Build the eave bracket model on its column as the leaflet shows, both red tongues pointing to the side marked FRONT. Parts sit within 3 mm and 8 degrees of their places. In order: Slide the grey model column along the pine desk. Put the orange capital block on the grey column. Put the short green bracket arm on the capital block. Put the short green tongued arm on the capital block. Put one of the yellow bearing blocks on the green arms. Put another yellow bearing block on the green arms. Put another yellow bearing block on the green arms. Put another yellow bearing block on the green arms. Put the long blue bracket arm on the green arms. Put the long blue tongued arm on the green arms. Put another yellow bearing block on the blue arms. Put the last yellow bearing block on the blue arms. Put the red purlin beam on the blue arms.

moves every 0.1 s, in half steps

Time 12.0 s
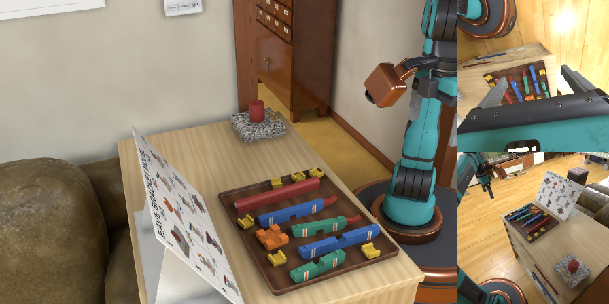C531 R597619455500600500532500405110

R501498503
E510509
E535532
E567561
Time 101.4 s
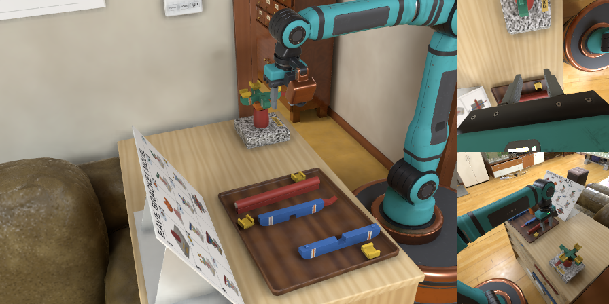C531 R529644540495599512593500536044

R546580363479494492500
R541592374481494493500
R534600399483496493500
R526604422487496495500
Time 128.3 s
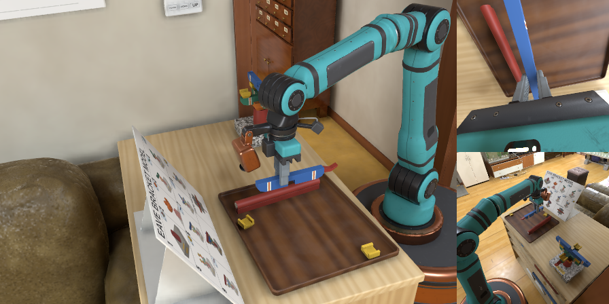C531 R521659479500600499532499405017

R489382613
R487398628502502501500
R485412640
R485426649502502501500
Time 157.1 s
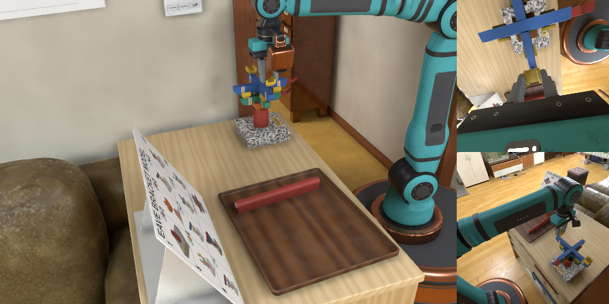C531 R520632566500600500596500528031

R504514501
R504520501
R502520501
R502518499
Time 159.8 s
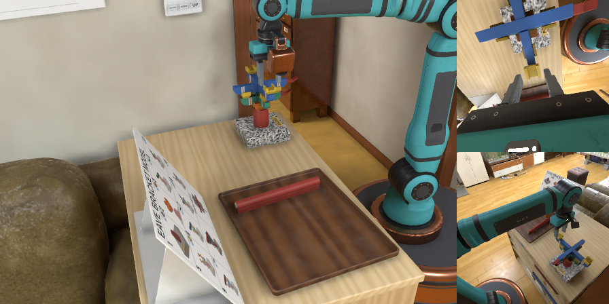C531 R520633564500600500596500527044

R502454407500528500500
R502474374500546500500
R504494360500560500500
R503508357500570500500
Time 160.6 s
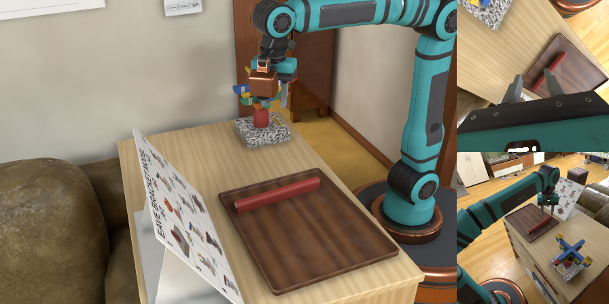C531 R520634523500600501591500459044

R502560388498574501500
R503572393498574501500
R502588398498574501500
R502604408498572501500
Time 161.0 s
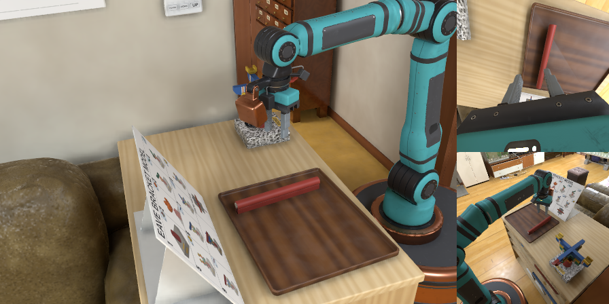C531 R520645507500600501570501428044

R502612424497566500500
R502616443497554500500
R502606463497538501500
R502592479500522500500
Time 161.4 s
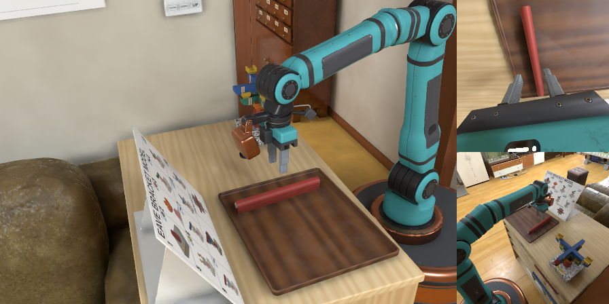C531 R520666495500600500541500409044

R501570487
R502550496
R502530501
R502514501
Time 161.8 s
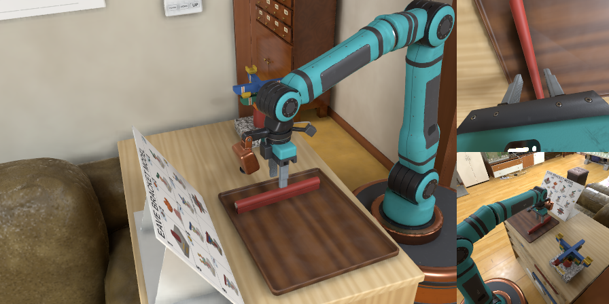C531 R520674494500600501538501408044

hold
hold
R501498503
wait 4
R501496503
hold
hold
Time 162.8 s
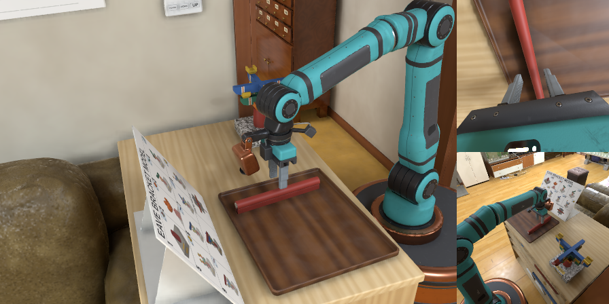C531 R520675494500600501538500408044

R501510503497500501491
R501524503
R501538503
R502542501
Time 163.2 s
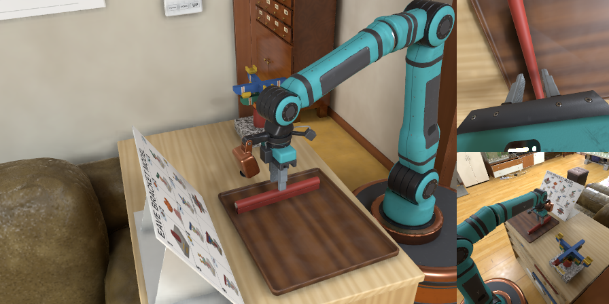C531 R520678494500600500538500408035

R502542501
R502536501
R501524503
R501516503
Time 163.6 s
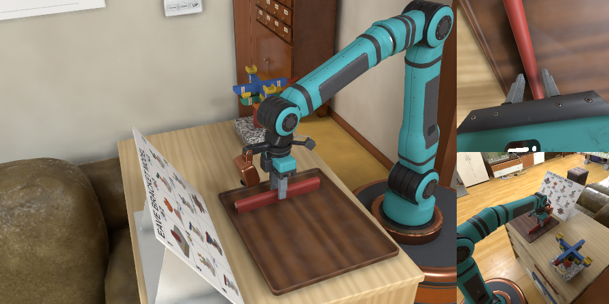C531 R520685494500600500538500408035

hold
hold
hold
hold
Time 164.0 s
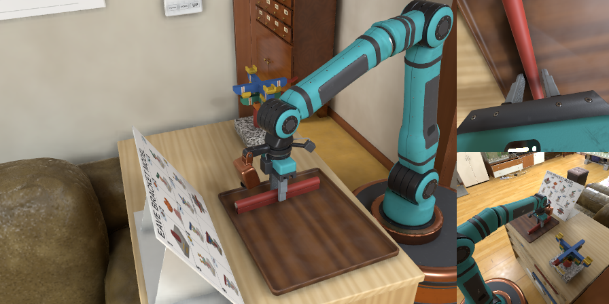C531 R520686494500600499538500408035

R502498501500500500479
hold
hold
hold
R502484501
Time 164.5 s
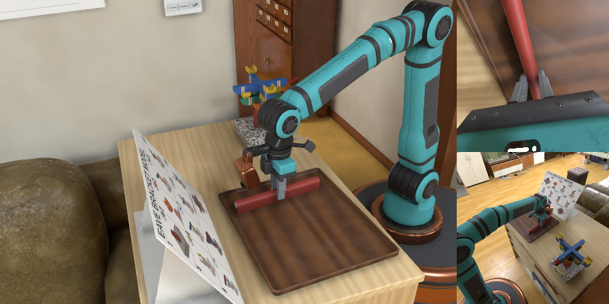C531 R520686494500600500538500408022

R502460501
R501426503
R500394504500498500500
R501370513500488500500
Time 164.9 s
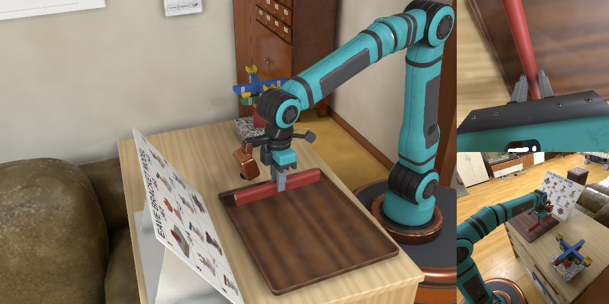C531 R520677494500600500539500408022

R499354528500472500500
R498352549500456500500
R496356572500444500500
R496370595500436500500
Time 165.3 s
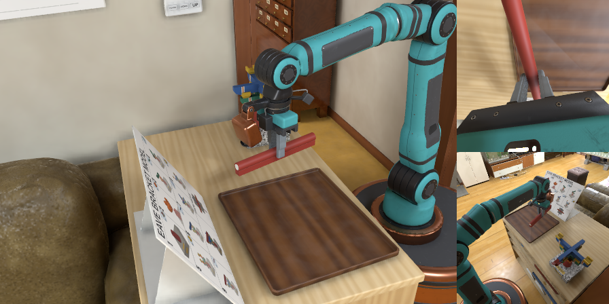C531 R520656499500600499554500416022

R496384614502432501500
R495400627502428501500
R493416637503428500500
R492428643502426499500
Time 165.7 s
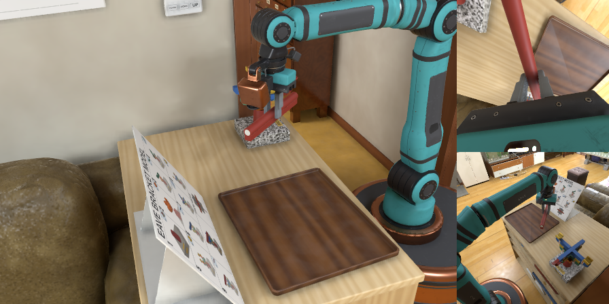C531 R518635520500600499585500448022

R491442649502426499500
R492452655503426501500
R491460658503428501500
R492470660502430501500
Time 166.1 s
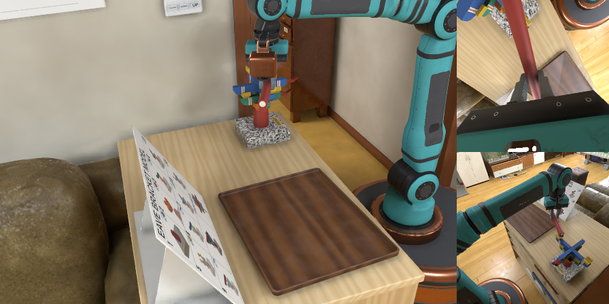C531 R517627545500600499599500488022

R491480660502436500500
R493488654502444500500
R493496644502458500500
R492504624502472500500
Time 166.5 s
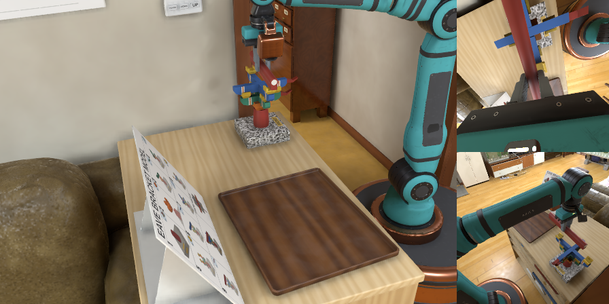C531 R515624571500600499598500522022

R493510603
R496514578
R500518552
R500516529
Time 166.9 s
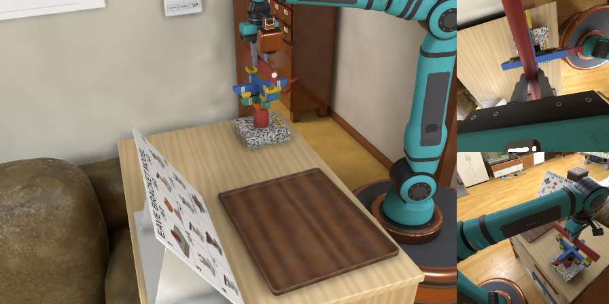C531 R514626585500600499596500528022

hold
R501502504
hold
hold
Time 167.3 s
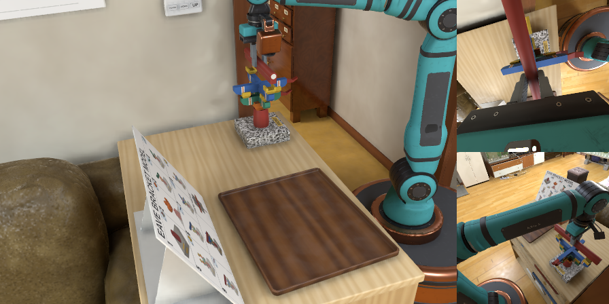C531 R514628587500600500596500528022

hold
hold
hold
R503498497
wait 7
R502506499
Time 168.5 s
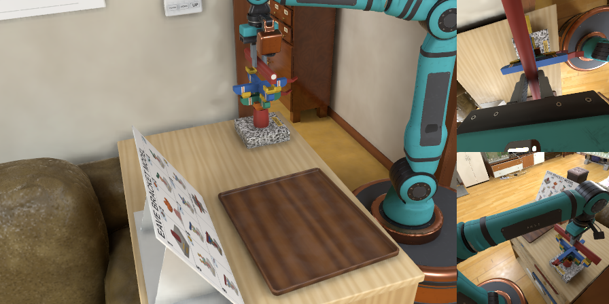C531 R514628587500600500596500528022

R502514499
R502520499
R502522499500498500500
R502520501
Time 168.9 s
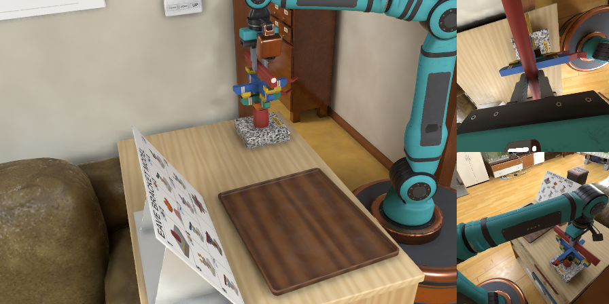C531 R514631587500600500596500528022

R502516501
R502512501
R504510499
R502508499
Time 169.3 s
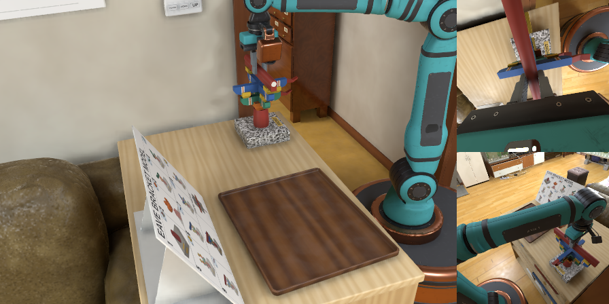C531 R514634587500600500596500528022

R502506499
hold
hold
hold
